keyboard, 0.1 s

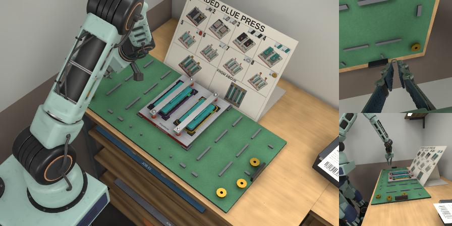R -202 1044 1010, -47 82 33, -58 -1 -81, 14. Base. Camera 1137, 1 78 62, 100 -1 0

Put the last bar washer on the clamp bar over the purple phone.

> d25 w1 x6
